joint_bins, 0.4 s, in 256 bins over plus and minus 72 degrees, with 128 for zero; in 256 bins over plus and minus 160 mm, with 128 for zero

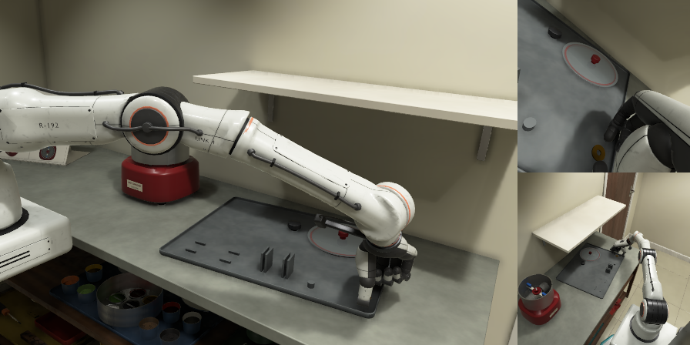R joints 62 76 37 22 68 -107, 538 -624 812, 0 0 -100, 99 10 0, 20, tips 24 38 155, 24 96 157, 9 62 105, -14 57 94, -30 56 84. Torso joints 569. Base. Camera -279 -826 1355, 81 49 -32, 54 -84 5

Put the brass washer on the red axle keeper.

128 130 126 128 128 128 36 128 128 128 128 128 128 128 128 128 128 128 128 128 128 128 128 128 128 128
